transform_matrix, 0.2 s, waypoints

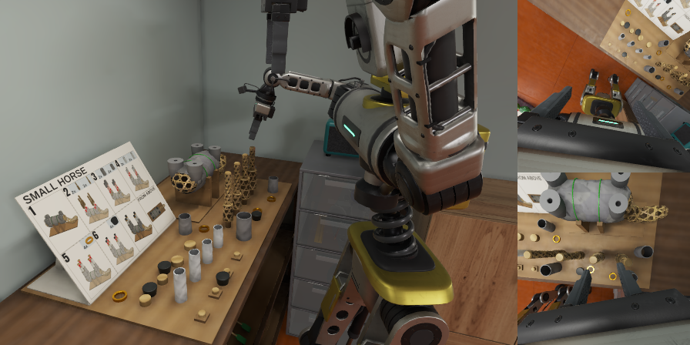R 284 -540 269, 30 -2 -95, -4 -100 1, 47. L 274 56 582, 0 0 -100, 0 -100 0, 110. Base. Camera 333 674 648, -6 -92 -40, -100 5 3
right matrix: 0.954 -0.044 0.297 0.284 -0.039 -0.999 -0.023 -0.540 0.297 0.011 -0.955 0.269; gripper: 0.047
left matrix: 1.000 0.000 0.000 0.274 0.000 -1.000 -0.002 0.056 0.000 0.002 -1.000 0.582; gripper: 0.110
base: 0.000 0.000 0.000

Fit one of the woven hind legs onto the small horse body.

right matrix: 0.926 -0.157 0.344 0.284 -0.145 -0.988 -0.061 -0.572 0.349 0.006 -0.937 0.255; gripper: 0.044
left matrix: 1.000 0.000 0.000 0.274 0.000 -1.000 -0.001 0.056 0.000 0.001 -1.000 0.582
